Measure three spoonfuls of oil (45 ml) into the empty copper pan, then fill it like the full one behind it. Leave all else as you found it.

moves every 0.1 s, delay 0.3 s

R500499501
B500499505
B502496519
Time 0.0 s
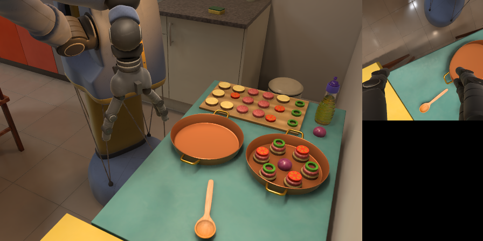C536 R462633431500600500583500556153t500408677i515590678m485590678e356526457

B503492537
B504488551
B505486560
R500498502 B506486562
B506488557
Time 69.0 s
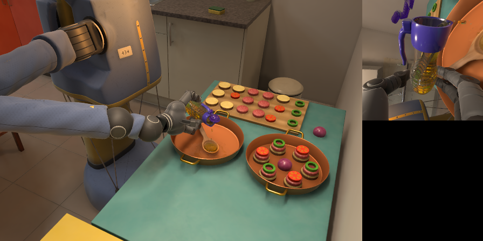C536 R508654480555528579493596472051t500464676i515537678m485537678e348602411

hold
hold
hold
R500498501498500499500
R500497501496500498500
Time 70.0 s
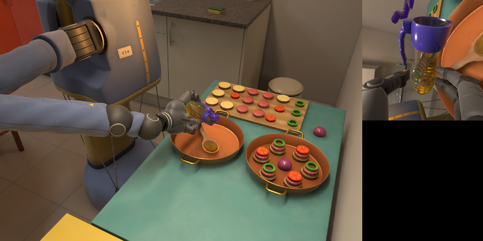C536 R508654480556530577495594467051t500464676i515537678m485537678e348601411

R500498501499500500500
hold
hold
hold
R500497501497500499500
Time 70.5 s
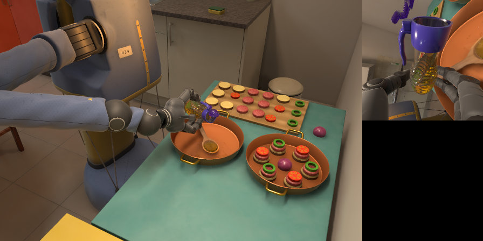C536 R508654480557534575497592461051t500464676i515537678m485537678e347599411

R501497500495500498500
R503495500491501497500
R508494501487501496500
R519494503484503497500
R530494505483505499500e530474497
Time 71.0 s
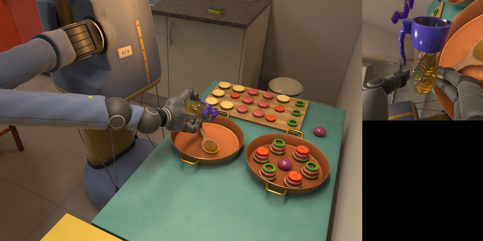C536 R509653480557536574498591458051t500464676i515537678m485537678e347598411

R539495507484507501500e541468496
R545494509485509502500e552464498
R547493509485509502500
R547493509486509502500
R547492509487509502500
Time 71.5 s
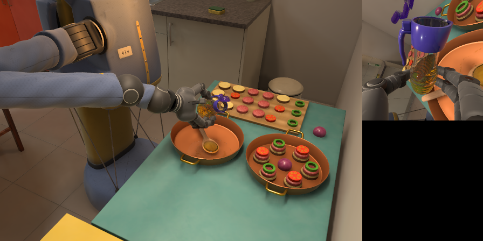C536 R521652481563552558497576435051t500464676i515537678m485537678e360587410

R548491510487508501500e561463511
R547490510488508500500e561463516
R547489509489508500500e558466518
R547490509489508500500e559469521
R547491509489508500500e561472525
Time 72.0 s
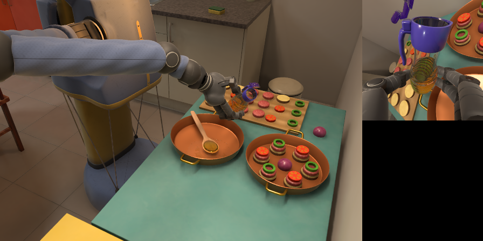C536 R548650484568566533484557419051t500464676i515537678m485537678e393566412

R548492509489508500500e561474529
R548494510489508499500e561477532
R548497510489508499500e561480535
R548499510489508499500e561484537
R547502509489507499500e561489540
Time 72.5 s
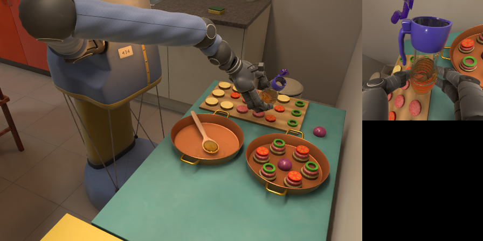C536 R574646488570571510472540413051t500464676i515537678m485537678e426549426

R547505509489507498500e560494542
R547507509489508498500
R547509509489508498500
R547510509489508498500
R545512509489507498500
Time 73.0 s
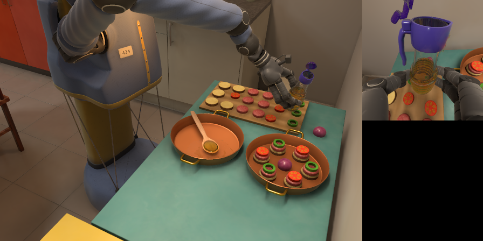C536 R600647492571569486461522411051t500463676i515537678m485537678e458540447

R541515509489507498500
R536518507489507497500
R523520505492505498500e536519534
R510518503495503498500e523516521
R502512500
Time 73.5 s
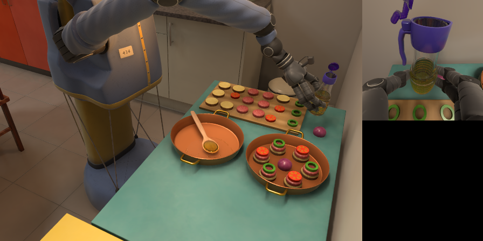C536 R625654495570562464450506414051t500463676i515537678m485537678e488545472

R500509501
R499507501500501500500
R499506501
R500502501
hold
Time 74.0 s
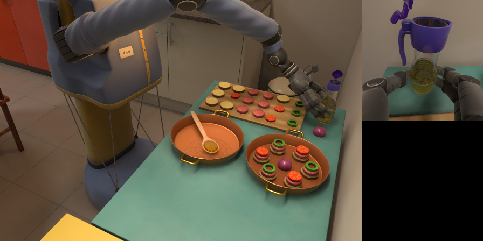C536 R631663496569557456446500416051t500463676i515537678m485537678e499551482

hold
R499499501m500481496
Rt500516496i500487497m500487497
Rt500501499i500501499m500500499
Rt500487501i500512500m500511500
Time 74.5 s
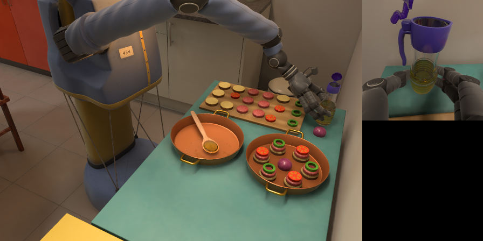C536 R632665496569557455445500416051t500463676i515537678m485537678e500552482

Rt500485501i500514500m500513500
Rt500486500i500512500m500512500
Rt500494500i500505500m500505500
Rt500499500
hold
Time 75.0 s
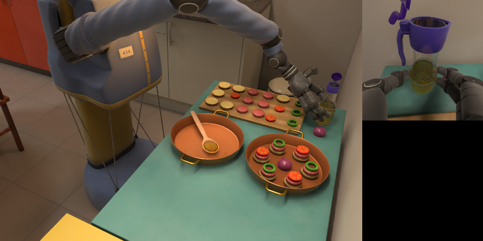C536 R631665496569557455445500416070t500453677i515546678m485546678e500552482

hold
R499498502
R496495504
R490490508501500501500
R481482514503501501500
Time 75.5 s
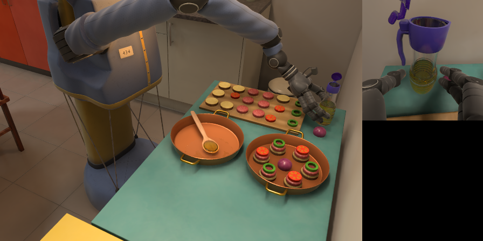C536 R631665496569557455445500416081t500448677i515551678m485551678e500552482

R472476517504502502500
R461476515506503504500e480477492
R452479509509505507500e474477485
R447486498511506509500e470483475
R446494489512507510500e468490468
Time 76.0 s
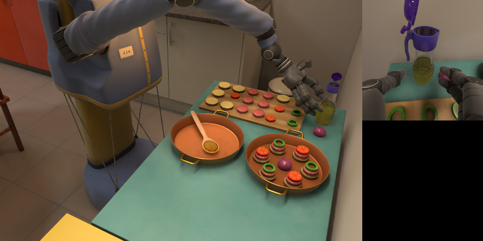C536 R623659501567560457444502417081t500448677i515551678m485551678e495546481

R446496485512508510500
R446497485512509511500
R445497486513508511500
R445497485513508511500e462499466
R445496485513508511500
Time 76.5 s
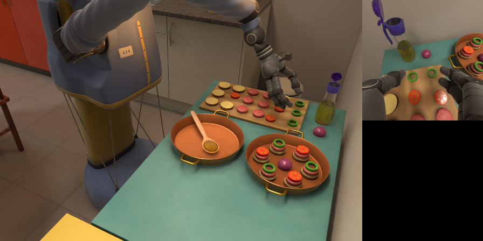C536 R595653499553576463435509425081t500448677i515551678m485551678e478536468

R446496485512508512500
R446497484512508512500
R446498485513508511500e458507469
R445498485513509511500
R444497485513508511500
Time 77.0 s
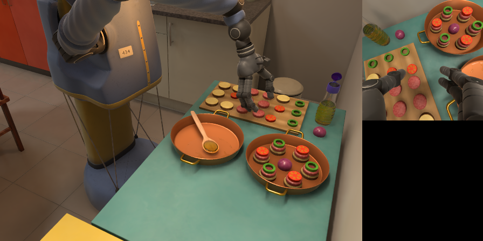C536 R565652491533591477422512438081t500448677i515551678m485551678e456535449

R445497485512508511500
R446498485512508511500e457513476
R449499486512508511500e458513478
R453502487512507511500e463515480
R466510490509506509500
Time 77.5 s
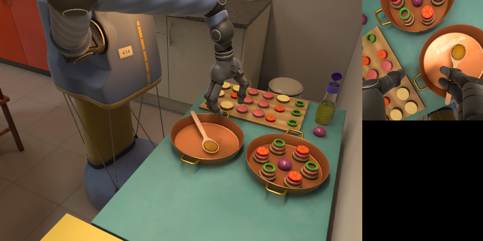C536 R534651483514599495412510453081t500448677i515551678m485551678e432540433

R480517495507505508500
R491517498505503506500
R497514500502502504500
R499507501
R500502501500500501500
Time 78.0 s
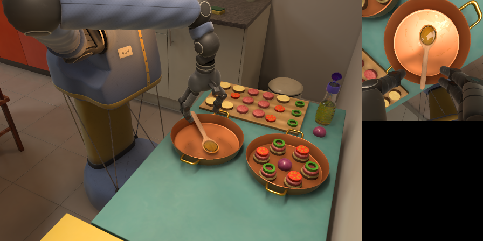C536 R513655477498599513406503465081t500448677i515551678m485551678e416548424

hold
hold
hold
R499503502t500507500i500493500m500493500
R499507503t500512500i500488500m500488500
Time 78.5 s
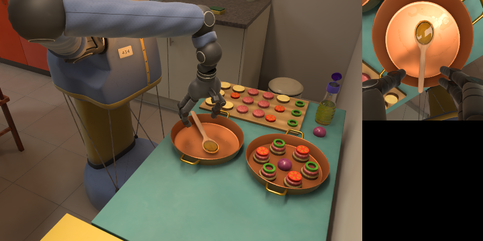C536 R512659476495599516406500467081t500448677i515551678m485551678e418550423

R499512504t500512500i500488500m500488500
R499515504t500512500i500488500m500488500
R499514503t500512500i500488500m500488500
R499511503t500512500i500488500m500488500
R499508503t500503500i500498500m500498500e500504498
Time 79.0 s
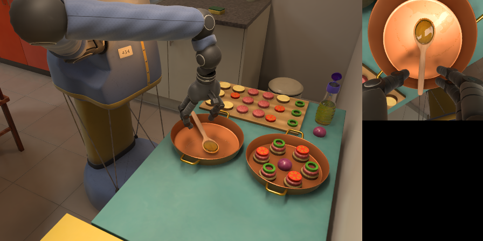C536 R512663477494599516406500467060t500458677i515541678m485541678e419552422

R500506503t500508498i500494499m500494499
R500503502t500502500i500499500m500499500
Rt500507498i500494499m500494499
Rt500499501i500499501m500499501
Rt500503499i500497499m500497499
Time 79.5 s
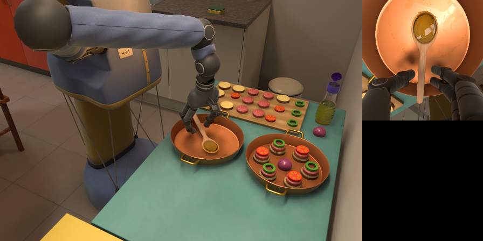C536 R512669478495599516406500467035t500472676i515529678m485529678e420555421

Rt500500501i500499500m500499500
Rt500503500i500495500m500496500
Rt500503501i500497501
Rt500504500i500496500m500496500
Rt500504500i500495500m500496500
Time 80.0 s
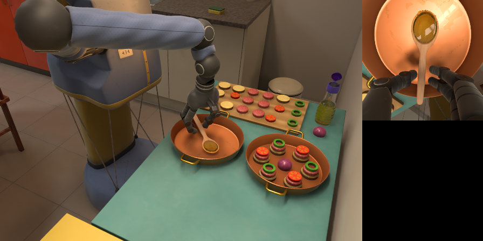C536 R512670478495599516406500467026t500476676i515524677m485524677e420555421

Rt500504500i500495500m500496500
Rt500504500i500495500m500496500
Rt500501500i500499500m500499500
Rt500506497i500495498m500496498
Rt500512495i500491496m500492497
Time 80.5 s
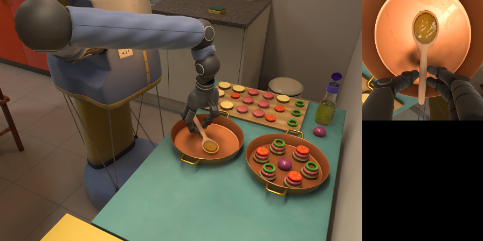C536 R512670478495599516406500467016t500481676i515518678m485519678e420555421

Rt500514494i500489496m500490496
Rm500490496
hold
Rt500513495m500490497
hold
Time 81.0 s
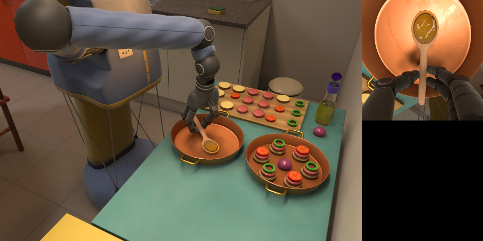C536 R512670478495599516406500467013t500482676i515517678m485518677e420555421

hold
R499495501501500499500
R499490500503500499500
R498486499506500497500
R498484497510500495500
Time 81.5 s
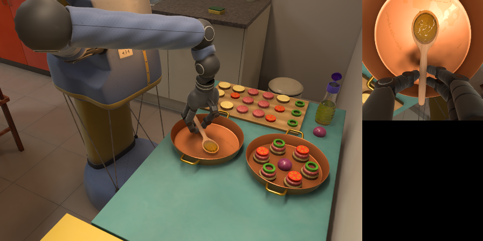C536 R512670478495599516406500467013t500483676i515517678m485518677e420555421

R497483495514500493500
R497485494517500492500
R497486494518500491500
R497487493517500491500e456529488
R496488493517500492500
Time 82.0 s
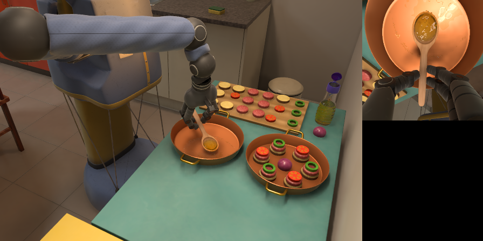C536 R511663477502595530406512468013t500483676i515517678m485518677e406561416

R495489493518500492500
R495490491518500491500
R495490491518500491500
R495492491517500492500
R495493491517500492500
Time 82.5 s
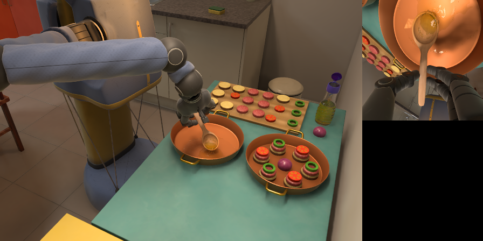C536 R509656473515579559410536475013t500483676i515517678m485518677e384577409

R495494491518500491500
R495495491518500491500
R495495491517500492500
R496496492516500493500
R497497494513500494500
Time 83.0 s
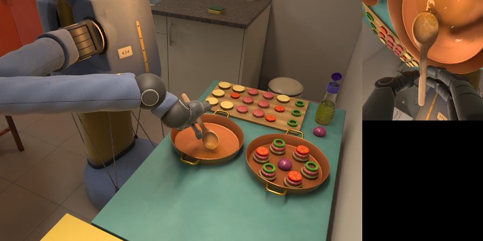C536 R507651468526553581417555490013t500483676i515517678m485518677e368594407

R497498497509500496500e491514501
R498498499
R500499501502501499500
hold
R500499501
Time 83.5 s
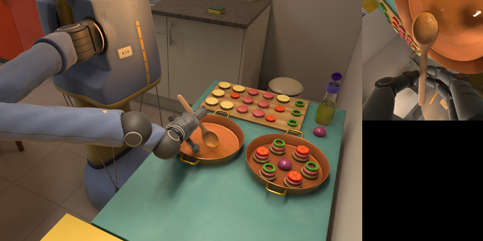C536 R505649464530528591424565505013t500483676i515517678m485518677e360607407

hold
hold
hold
hold
hold
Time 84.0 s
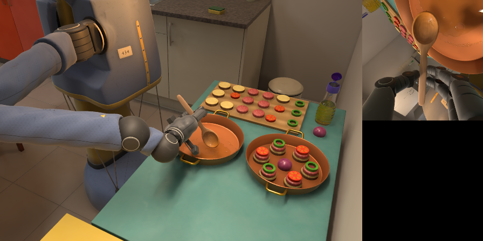C536 R505649464531526591425566507013t500483676i515517678m485518677e359608407

R500499503498500501500
R501499504495500502500
R503500507491500504500
R504501510487500506500i500489496
R505502513483500508500
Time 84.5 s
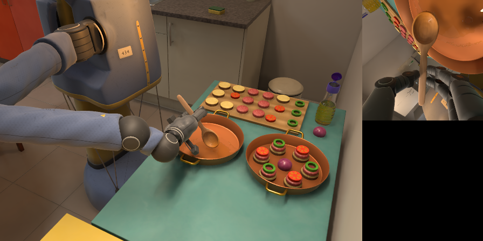C536 R505649464531527591424565507013t500483676i515517678m485518677e359607407

R506503514480499510500
R507505514478499511500
R507506515477500511500e536456504
R506507515476500511500
R505509514476500511500
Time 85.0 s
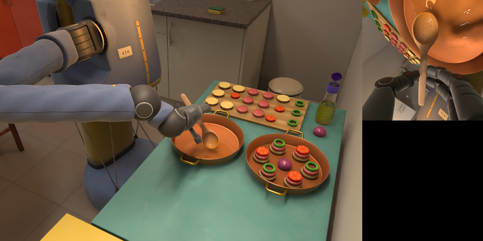C536 R507652468526552581417555491012t500483676i515517678m485518677e368595407

R505512513476500511500
R505513512477500511500
R505513511478500511500
R504514510479500510500e554464519
R503513509482500508500
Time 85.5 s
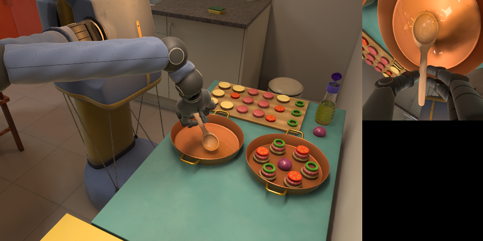C536 R510659475510587548408526471012t500483676i515517678m485518677e395568412

R502512507486500506500
R501511505492499504500
R501509503496499502500
R500505502498500501500
hold
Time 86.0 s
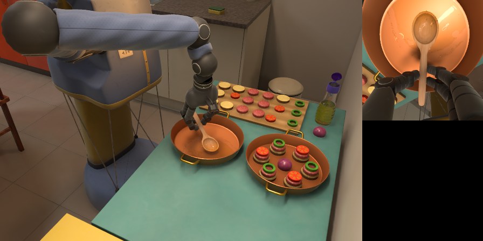C536 R511667478497598519406503467012t500483676i515517678m485518677e416556419

hold
hold
Rt500510496i500491496m500492497
Rt500504499i500496499m500497499
Rt500499500i500501500m500501500
